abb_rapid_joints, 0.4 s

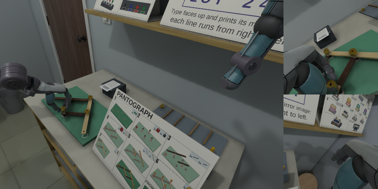R joints 149 38 -81 117 -92 115 -78, 590 -99 522, 0 -1 -100, 87 -50 0, 119, tips 21 -14 152, 30 130 154, 6 130 155. L joints 134 132 -117 137 53 -55 34, 357 578 78, 4 -1 -100, -94 -33 -3, 17, tips 22 -39 153, 34 -75 154, 9 -76 154. Torso joints 435. Base. Camera 334 -136 609, 48 66 -58, 83 -56 6
T_ROB_R: MoveAbsJ [148.7,38.2,-81.2,116.7,-91.6,115.0,-78.0], vmax, fine, tool0;
T_ROB_R: g_MoveTo 119.0;
T_ROB_R: Set_thumb [21.3,-13.6,151.9];
T_ROB_R: Set_index [29.9,129.6,153.6];
T_ROB_R: Set_middle [5.8,130.3,154.5];
T_ROB_L: MoveAbsJ [134.2,132.4,-116.5,137.2,53.1,-54.5,33.8], vmax, fine, tool0;
T_ROB_L: g_MoveTo 16.7;
T_ROB_L: Set_thumb [21.7,-38.8,152.6];
T_ROB_L: Set_index [33.9,-75.5,153.8];
T_ROB_L: Set_middle [8.6,-76.3,153.7];
Set_torso [435.2];
Set_base [0.0,0.0,0.0];

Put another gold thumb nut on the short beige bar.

T_ROB_R: Set_thumb [21.2,-13.5,151.9];
T_ROB_L: MoveAbsJ [134.2,132.4,-117.1,137.1,52.5,-54.0,34.0], vmax, fine, tool0;
T_ROB_L: g_MoveTo 1.9;
T_ROB_L: Set_thumb [22.7,-48.6,150.1];
T_ROB_L: Set_index [33.2,-71.7,152.9];
T_ROB_L: Set_middle [8.4,-72.3,152.2];
Set_base [0.0,-0.1,0.0];
